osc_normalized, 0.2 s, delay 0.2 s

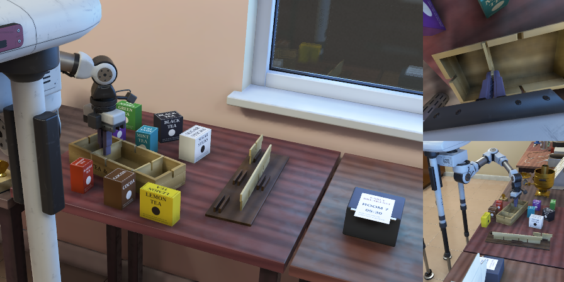R 625 129 53, 0 0 -100, -11 -99 0, 4. Base. Camera -507 -817 750, 80 44 -41, 50 -86 5

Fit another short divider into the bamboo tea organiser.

[0.000, 0.000, 0.000, 0.000, 0.000, 0.000, 0.67, 0.000, 0.000, 0.000]
